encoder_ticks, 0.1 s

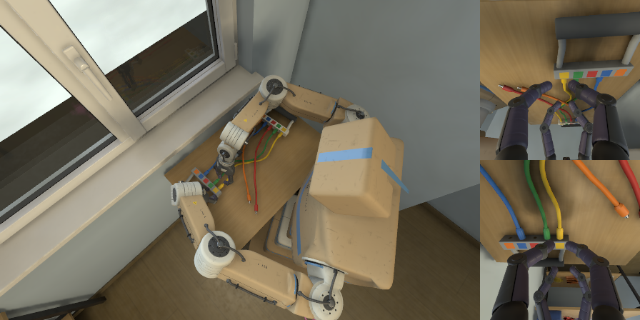R joints 106 4 -100 84 -68 8 20, 439 -22 85, 11 21 -97, -88 47 0, 16, tips 0 -17 146, 0 16 147. L joints 108 2 -119 60 -55 45 -48, 465 53 85, -17 -35 -92, 90 -44 0, 26, tips 0 22 146, 0 -21 147. Torso joints 393. Base. Camera 241 261 1061, 15 -37 -92, -95 -32 -2
3250,2094,906,2999,1271,2144,2275,16,0,-17,146,0,16,147,3277,2075,692,2728,1420,2560,1503,26,0,22,146,0,-21,147,393,0,0,2048

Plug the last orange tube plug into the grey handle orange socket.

3250,2096,906,3000,1271,2145,2274,16,0,-16,146,0,16,146,3276,2071,689,2723,1421,2563,1502,26,0,21,146,0,-21,146,393,3,-7,2045
